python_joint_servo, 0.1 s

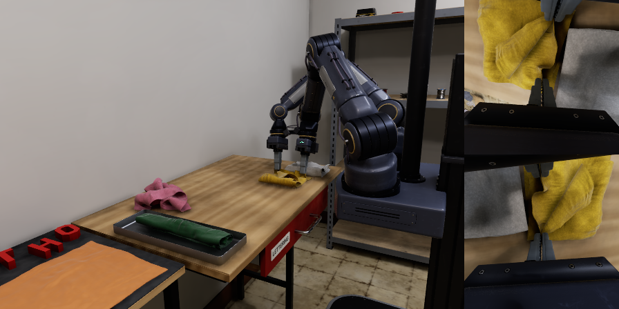R joints 8 48 23 99 -28 47 -151, 457 -80 831, -11 27 -96, -2 96 27, 2. L joints -52 60 -4 94 -24 58 68, 347 -74 830, 0 31 -95, 1 -95 -31, 2. Torso joints 488. Base. Camera -107 1166 1219, 52 -82 -24, -85 -52 -3
right.servo_j([0.144, 0.832, 0.400, 1.725, -0.494, 0.812, -2.629])
right.gripper.move(0.002)
left.servo_j([-0.902, 1.055, -0.073, 1.632, -0.419, 1.017, 1.189])
left.gripper.move(0.002)
torso.move(0.488)
base.move(0.000, 0.000, 0.000)

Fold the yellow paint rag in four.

right.servo_j([0.154, 0.838, 0.397, 1.728, -0.498, 0.803, -2.636])
right.gripper.move(0.003)
left.servo_j([-0.906, 1.072, -0.075, 1.622, -0.420, 1.017, 1.193])
left.gripper.move(0.020)
